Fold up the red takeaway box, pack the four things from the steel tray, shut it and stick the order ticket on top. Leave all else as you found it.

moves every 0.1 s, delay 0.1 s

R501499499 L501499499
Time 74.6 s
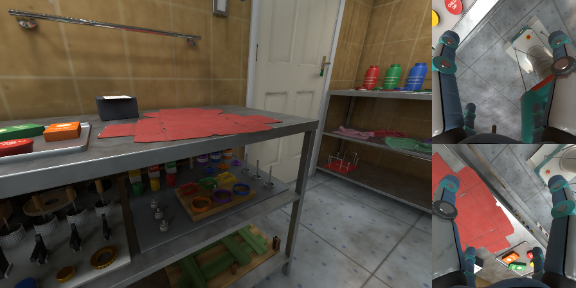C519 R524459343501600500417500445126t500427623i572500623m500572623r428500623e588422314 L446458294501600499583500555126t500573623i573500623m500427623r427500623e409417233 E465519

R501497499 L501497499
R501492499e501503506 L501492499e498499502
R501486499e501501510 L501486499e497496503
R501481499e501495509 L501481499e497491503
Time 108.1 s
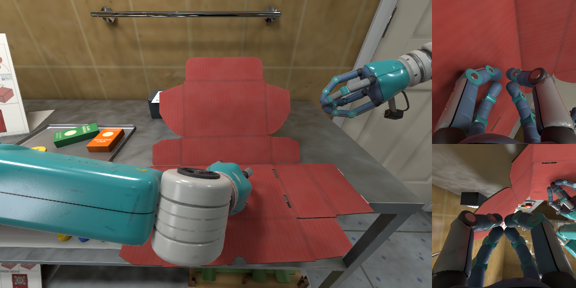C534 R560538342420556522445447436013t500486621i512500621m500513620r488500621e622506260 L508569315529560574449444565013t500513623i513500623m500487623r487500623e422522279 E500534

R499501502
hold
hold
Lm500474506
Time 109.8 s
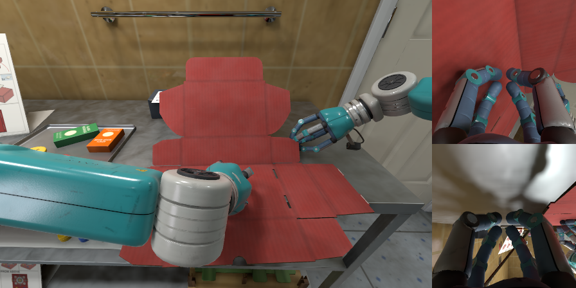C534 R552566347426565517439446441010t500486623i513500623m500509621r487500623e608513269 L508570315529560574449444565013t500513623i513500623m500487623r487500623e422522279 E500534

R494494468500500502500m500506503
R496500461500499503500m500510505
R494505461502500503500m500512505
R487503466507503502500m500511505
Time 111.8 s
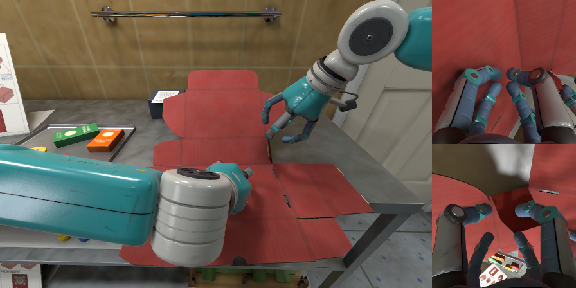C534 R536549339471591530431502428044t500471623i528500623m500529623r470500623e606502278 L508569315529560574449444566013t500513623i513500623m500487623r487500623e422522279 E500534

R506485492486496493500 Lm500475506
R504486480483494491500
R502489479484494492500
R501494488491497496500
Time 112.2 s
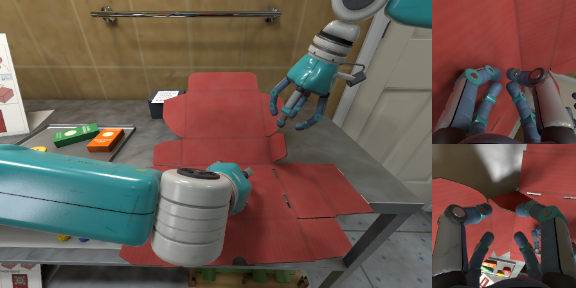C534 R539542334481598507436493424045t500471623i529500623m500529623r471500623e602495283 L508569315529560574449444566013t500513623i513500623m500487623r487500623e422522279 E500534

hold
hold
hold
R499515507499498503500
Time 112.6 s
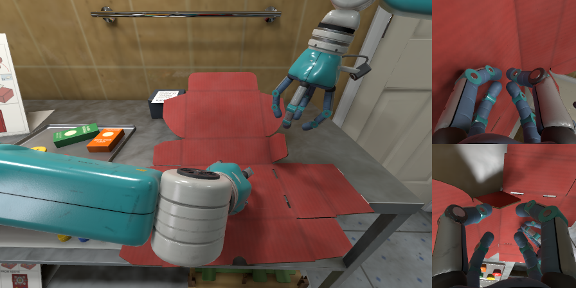C534 R539542332483598502437491423045t500471623i529500623m500529623r471500623e602495283 L508569315529560574449444566013t500513623i513500623m500487623r487500623e422522279 E500534

R499530511498496506500
R496534508499497504500
R494528502t500505500i496500500m500496500r504500500
R495516500i495500500m500495500
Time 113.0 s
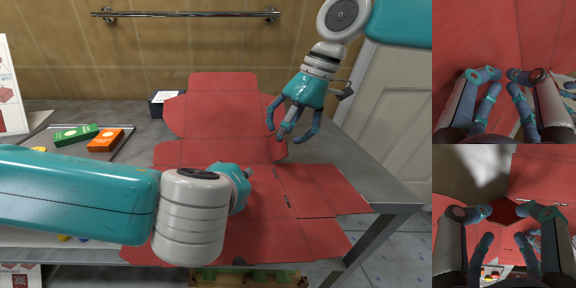C534 R537555335477597500440486421043t500472623i528500623m500528623r471500623e599501282 L508569315529560574449444566013t500513623i513500623m500487623r487500623e422522279 E500534

R499506500500500500500t500506500r505500500 Li534500506
Rt500506500i495500500m500495500r505500500
Rt500505500i495500500m500495500r505500500
Rt500506500i495500500m500495500r505500500
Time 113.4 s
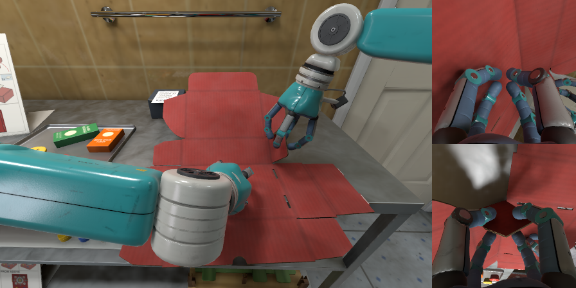C534 R537556334477597500440486421030t500479623i522500623m500523623r477500623e599502282 L508569315529560574449444566013t500513623i513500623m500487623r487500623e422522279 E500534

R500499501t500505500i495500500m500495500r505500500 Lm500475505
Rt500506500i495500500m500495500r505500500
Rt500506500i495500500m500495500r505500500
Rt500506500i495500500m500495500r505500500
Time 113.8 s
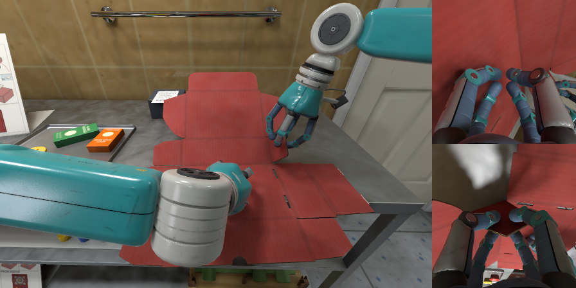C534 R537556335477597500440486421018t500486623i517500623m500517623r483500623e599502282 L508569315529560574449444566013t500513623i513500623m500487623r487500623e422522279 E500534

Rt500506500i495500500m500495500r505500500
Rt500506500i495500500m500495500r505500500
Rt500506500i494500500m500494500r505500500
Rt500501500i494500500m500494500r505500500 Lm500476506
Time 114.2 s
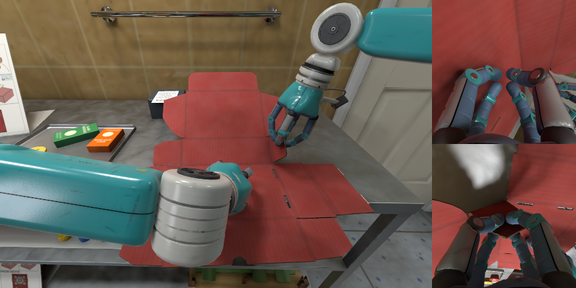C534 R537556335477597500440486421007t500492624i511500624m500513624r488500624e599502282 L508569315529560574449444566013t500513623i513500623m500487623r487500623e422522279 E500534

Rt500500499i494500500m500499499r501500500
Ri494500499
Rt500508496i492500495m500490495r509500495
Rt500519489i478500484m500474484r524500484
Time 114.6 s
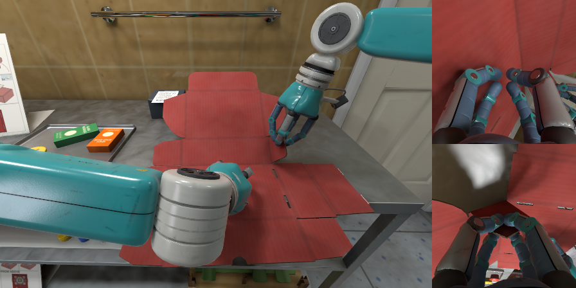C534 R537556334477597500440486421006t500492624i508500624m500512623r489500624e599502282 L508569315529560574449444566013t500513623i513500623m500487623r487500623e422522279 E500534

Rt500527481i467500470m500464471r535500471
Rt500528478i465500466m500463467r536500468
R498498500500501499500m500464468
R493498495500507493500r534500469
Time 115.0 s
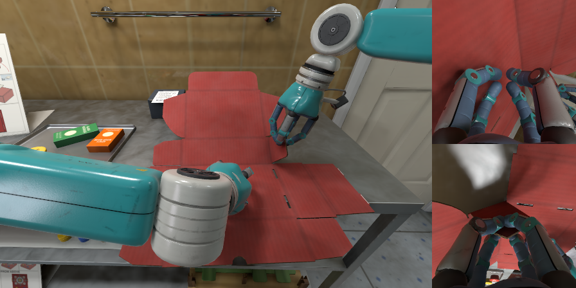C534 R537556334478598500440487421000t500494623i507500623m500508623r492500622e598502282 L508569315529560574449444566013t500513623i513500623m500487623r487500623e422522279 E500534

R488498489500514487500
R486500487498519487500
R486503487497522490500
R486505489496523493500
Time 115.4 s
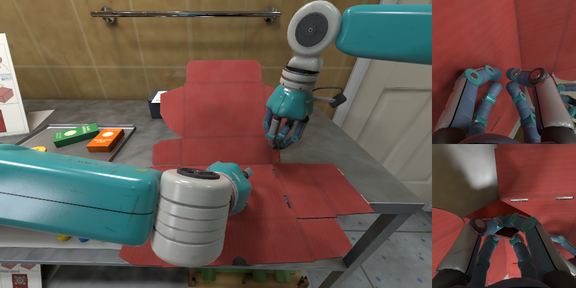C534 R532557330497600502420499439000t500495623i507500623m500509623r492500622e591501285 L508569315529561574449444566013t500513623i513500623m500487623r487500623e422522279 E500534

R487506491495524495500
R488507493495525496500
R488507495495525497500 Lm500477506
R488507498495524498500t500526479i465500465m500464466r534500470
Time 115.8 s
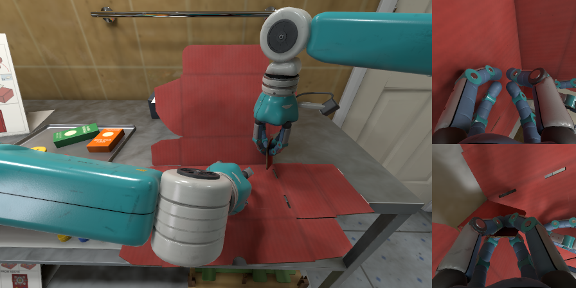C534 R528558328506600497404505471001t500495623i507500623m500509624r492500622e583503287 L508569315529560574449444566013t500513623i513500623m500487623r487500623e422522279 E500534

R489507500496523498500
R492507500497515499500
R496508499
R498510499
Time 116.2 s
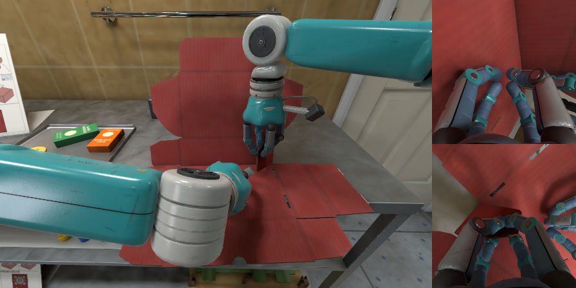C534 R525560329509599493401508493001t500495623i506500623m500509624r492500622e578504288 L508570315529560574450444566013t500513623i513500623m500487623r487500623e422522279 E500534

R498512499
Rt500527478i466500466m500464465r534500469
R499512499
hold
hold
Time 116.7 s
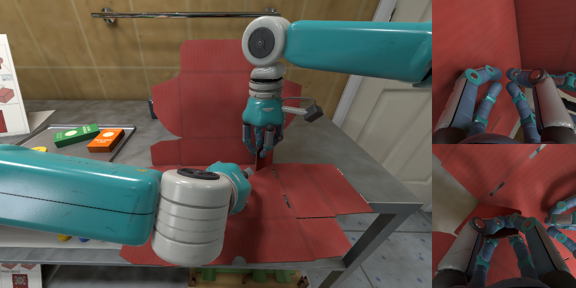C534 R525560329508599494401508493001t500494623i506500622m500509624r492500622e577504288 L508570315529560574450444565013t500513623i513500623m500487623r487500623e422522279 E500534

R500511499 L497504498
R501511499 L496494498
L489483499497498498500
L481478500494496495500i522500502m500489501
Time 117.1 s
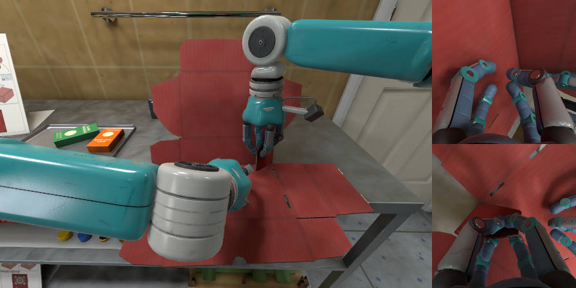C534 R525560329508599493401508493001t500494623i506500622m500509624r492500622e578504288 L506565314529562573448446566031t500513623i534500629m500469629r487500623e420521280 E500534

L471483502490494490500i508500500m500510497
L464492503486492485500i479500497m500519495
L460497504484491483500i472500495m500518495e452493487
L461498504484491483500i474500494m500512496e453491485
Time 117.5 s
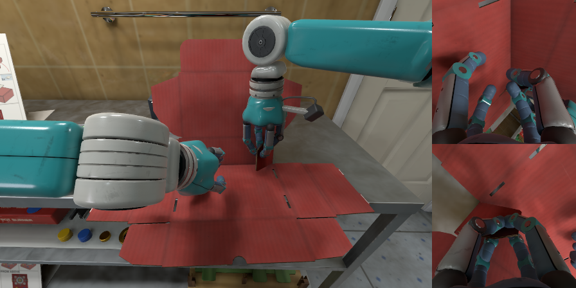C534 R525560329508599493401508493001t500494623i506500622m500509624r492500622e578504288 L492561315533570564432471568019t500513623i528500628m500481625r487500623e402518277 E500534

L461498503484491483500m500506498e454490482
L461498503484491483500
L460498503484491483500
L460498503484491483500
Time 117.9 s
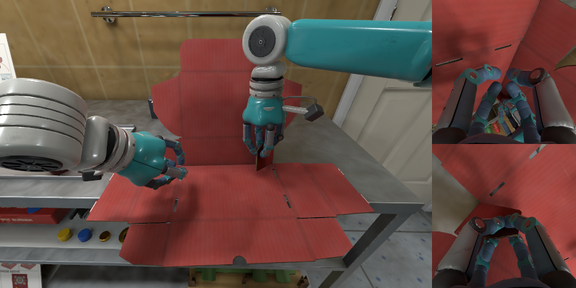C534 R525560329508599493401508493001t500494623i506500622m500509624r492500622e578504288 L475561316544574551420506560013t500513623i514500623m500487623r487500623e382512269 E500534

L461497503484491483500
L462498503483491483500
L464500506483491483500
L469501512484493484500
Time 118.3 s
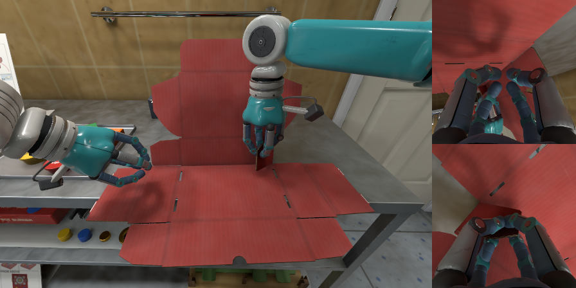C534 R525560329508599493401508493001t500494623i506500622m500509624r492500622e578504288 L458560318556573539419540542013t500513623i514500623m500487623r487500623e368502261 E500534

L479503520488499489500
L488504527491504494500e507488517
L493505529493507497500e513507513
L496506530493508497500e519522511
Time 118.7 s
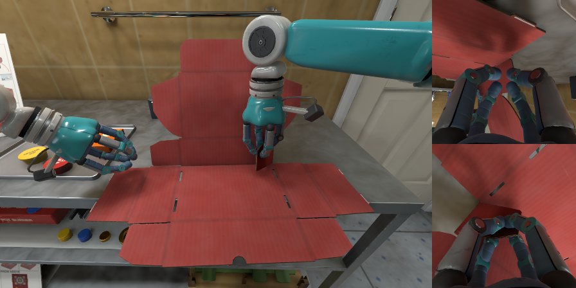C534 R525560329508599493401508493001t500494623i506500622m500509624r492500622e578504288 L452562328565571527425555537013t500513623i514500623m500487623r487500623e369497266 E500534

R501511498 L497508535492510496500e528526517
L500509537492510495500
L511507528494507496500
L521507516497504498500
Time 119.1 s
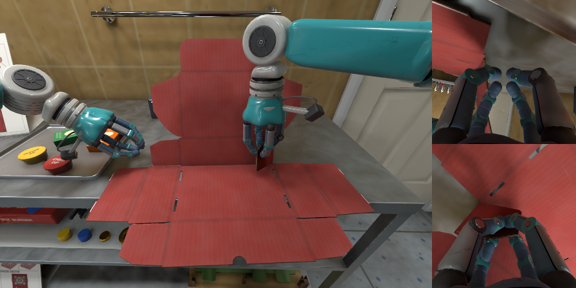C534 R525560328508599493401508493001t500494623i506500622m500509624r492500622e578504288 L453565341572568510434564540013t500513623i514500623m500487623r487500623e383506275 E500534

L524505506
L522503498500500500500
L515498485501500499500
L508494475502499498500
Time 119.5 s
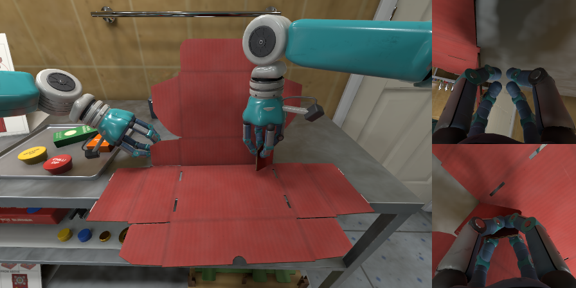C534 R525560328508599493401508493001t500494623i506500622m500509624r492500622e578504288 L463566339573567508436565541013t500513623i514500623m500487623r487500623e387508276 E500534

L504492470504498498500e474495481
L506493469507497499500e475493481
L510494475509496501500e481491487
L513496482510495502500m500499501e488490495
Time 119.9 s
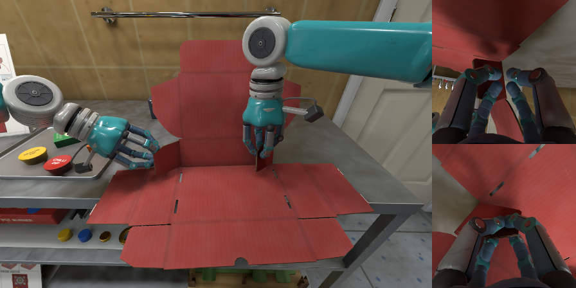C534 R525560329509599494401508493001t500494623i506500622m500509624r492500622e578504288 L465564327573566518434561544012t500513623i514500623m500488623r487500623e377505270 E500534

L514496485511495503500m500498501
R502511497501500502500 L515497486510495503500
R502513494506500502500 L516501488509496503500
R502514492510500502500 L516504490508496504500
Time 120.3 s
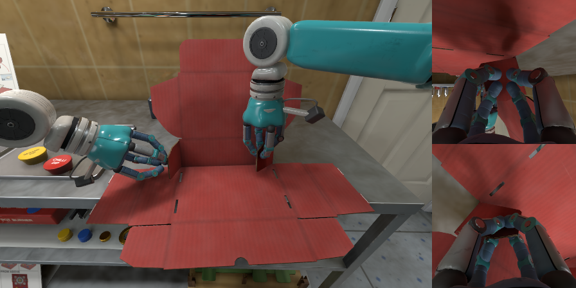C534 R525560328508600499401508493001t500494623i506500622m500509624r492500622e580505287 L471563321569565533429551548013t500513623i514500623m500487623r487500623e376507267 E500534

R502514491511500502500 L514504492508495505500
R502515492510500502500 L510502495506496503500
R502517493510500502500 Lm500498500
R502519493510499502500
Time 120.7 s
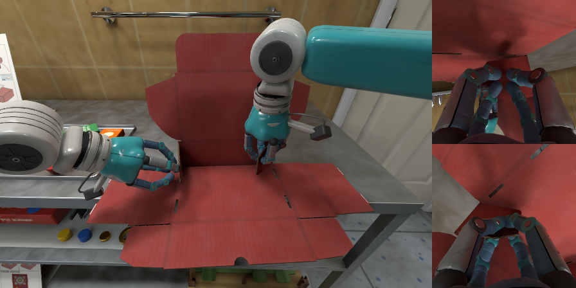C534 R525562325508598519401509495001t500495623i506500622m500509624r492500622e586508284 L476564318564564542424544548013t500513623i514500623m500487623r487500623e379516262 E500534

R502520493510499502500
R501519495507500502500 L496495495m500498501
L491485484
L495485478504499505500m500500501
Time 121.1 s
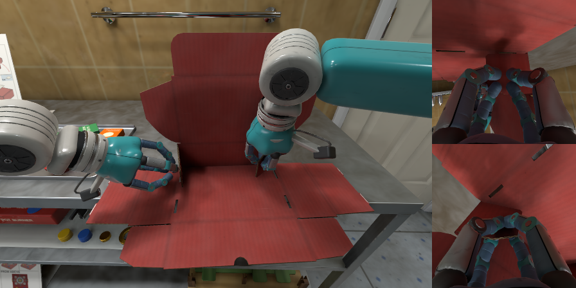C534 R525563324507595532400509496001t500495622i506500622m500509623r492500622e589511281 L474561315564564542424544548014t500513623i514500623m500486623r487500623e376515260 E500534

L506491478511498511500m500501500
L515495480516497514500
L516497482517496515500
L517500478517498512500
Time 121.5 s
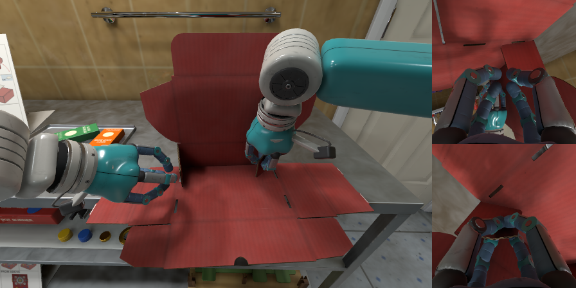C534 R525563324507595531400509496001t500495622i506500622m500509623r492500622e589511281 L478558306550564558416518552014t500513623i514500623m500486624r487500623e382526254 E500534

L519503471515502509500
L520506465514505506500
L520510462513508505500
L520512460512510504500
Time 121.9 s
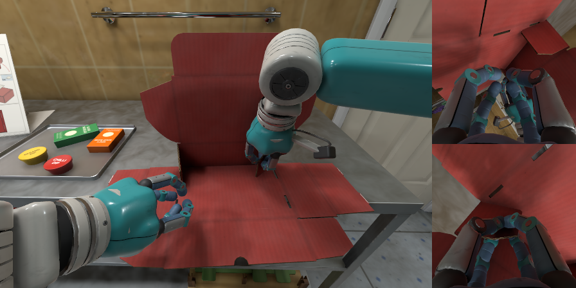C534 R525563324507595531400509496001t500495622i506500622m500509623r492500622e589510282 L486560290548555568420498559014t500513623i514500623m500486624r487500623e389536243 E500534

L520512460511511503500e507512477
L521511460511510503500e507510478
L520511460511510503500
L515509470508508503500
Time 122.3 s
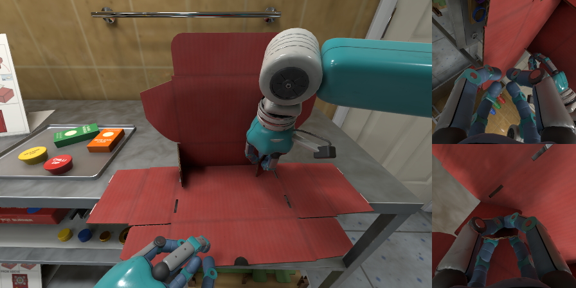C534 R525563324507595531400509496001t500495622i506500622m500509623r492500622e589511281 L495565272557546568430483569014t500513623i514500623m500486624r487500623e392541233 E500534

L507504487
L501500500501501500500
hold
hold
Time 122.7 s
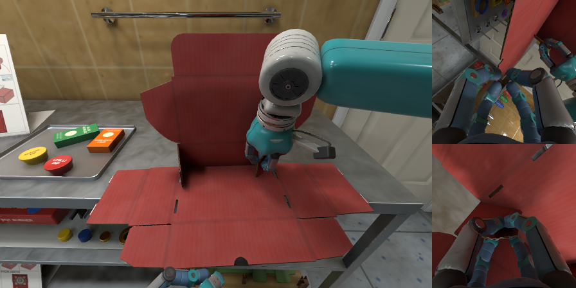C534 R525563324507595531400509496001t500495622i506500622m500509623r492500622e589511281 L496566268559544568433480571014t500513623i514500623m500486624r487500623e392542231 E500534

L507509504500501495500
R502518497 L518524507502502488500
L524533507502504485500
R503518497 L524535505502505484500e522512485
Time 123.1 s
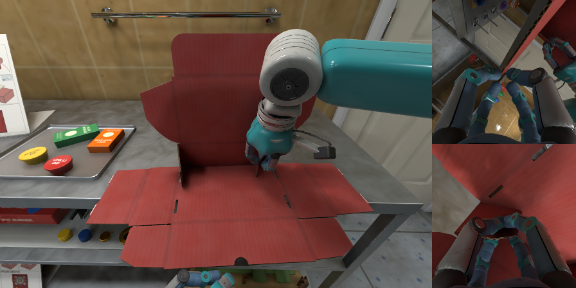C534 R526563324507595531400509496001t500495622i506500622m500509623r492500622e589511281 L503575270566533567433488573014t500513623i514500623m500486624r487500623e397544227 E500534

L522530511502503487500
L520517525503501494500
L517502534504499499500
L512492528503497502500
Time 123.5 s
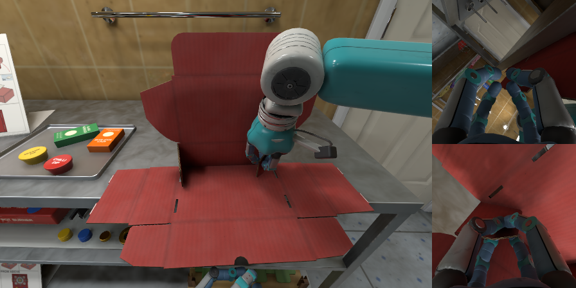C534 R526562324507595531400509496001t500495622i506500622m500509623r492500622e589510281 L512582279571522567433492574014t500513623i514500623m500486624r488500623e407548228 E500534

L507482517503495506500
L504472509502494513500
L503467506499494519500r496500501e505497520
L502467506497495522500
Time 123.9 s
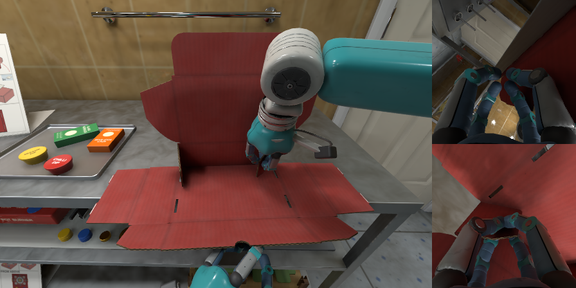C534 R526563324507595531400509496001t500495622i506500622m500509623r492500622e589510281 L514573283561531573430478568014t500513623i514500623m500486624r491500622e411548232 E500534

L502470511495495523500r494500502
L502472517493496524500r498500501
L501476523492498523500
L500482529490499522500r501500500
